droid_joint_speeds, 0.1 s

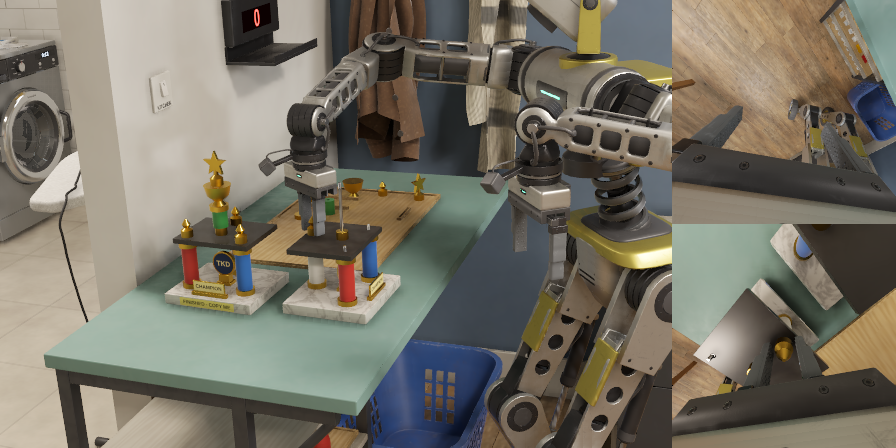R joints 99 23 -112 72 -76 76 25, 538 -136 148, 0 0 -100, 35 -94 0, 32. L joints 122 88 -111 128 98 -98 40, 308 350 229, 0 0 -100, 0 -100 0, 110. Torso joints 413. Base. Camera 937 1616 793, -23 -91 -34, -96 26 -5

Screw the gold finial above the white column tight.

[-0.01, 0.00, 0.00, -0.01, 0.00, 0.00, -0.01, 1.00, 0.00, 0.00, 0.00, 0.00, 0.00, 0.00, 0.00, 0.00, 0.000, 0.000, 0.000, 0.00]
